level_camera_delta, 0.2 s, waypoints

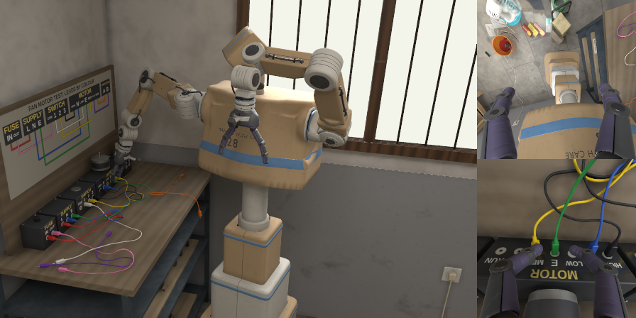R -534 917 1941, -30 95 6, -20 0 -98, 41, tips 0 -29 146, 0 28 146. L 31 529 1305, 0 100 0, -90 0 44, 126, tips 0 75 146, 0 -74 147. Base. Camera 981, 1 38 92, 100 -3 0

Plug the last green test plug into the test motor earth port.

R522476498501508500508t500493501i500501500 L501500501500500500500 B500500500
